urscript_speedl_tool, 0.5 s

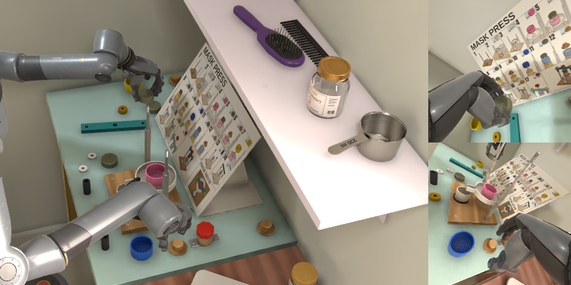R -11 1269 1016, 0 100 1, 36 0 93, 54, tips 16 11 123, 27 82 125, 6 82 125, -13 40 67. L -104 1198 1473, 1 100 0, -81 1 -58, 41, tips 17 -16 124, 26 -74 125, 6 -74 125, -13 -41 60. Base. Camera 1350, 5 68 73, 100 -8 0

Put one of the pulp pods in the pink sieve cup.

speedl(in_tool([0.000, 0.000, 0.000, 0.00, 0.00, 0.00]), a=5) # right
rq_move(110) # right
set_thumb([0.000, 0.000, 0.000]) # right
set_index([0.000, 0.000, 0.000]) # right
set_middle([0.000, 0.000, 0.000]) # right
set_ring([0.000, 0.000, 0.000]) # right
speedl(in_tool([0.122, 0.206, 0.009, 0.00, 0.00, 0.58]), a=5) # left
rq_move(186) # left
set_thumb([0.000, 0.000, 0.000]) # left
set_index([0.000, 0.000, 0.000]) # left
set_middle([0.000, 0.000, 0.000]) # left
set_ring([0.000, 0.000, 0.000]) # left
set_base([0.000, 0.000, 0.000])
